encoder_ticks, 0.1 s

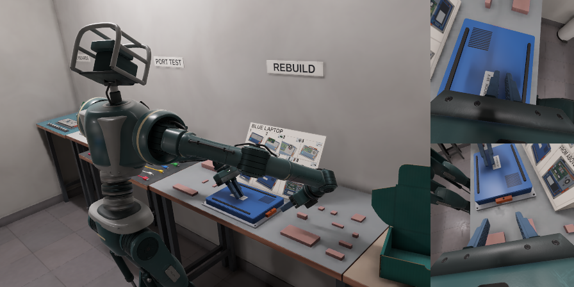R joints 64 72 -94 60 -35 80 -120, 403 -447 88, 0 74 -67, 100 -1 -1, 57. L joints 42 -2 -68 79 -126 62 -26, 389 -200 58, 0 -62 -78, -100 1 0, 14. Torso joints 449. Base. Camera -592 -1210 811, 62 71 -34, 72 -68 -11
2774,2869,977,2730,1650,2960,683,57,2526,2028,1274,2948,613,2752,1752,14,449,0,0,2048

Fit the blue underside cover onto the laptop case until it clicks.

2774,2869,977,2730,1650,2960,683,57,2544,2014,1284,2885,643,2736,1704,14,449,0,0,2048
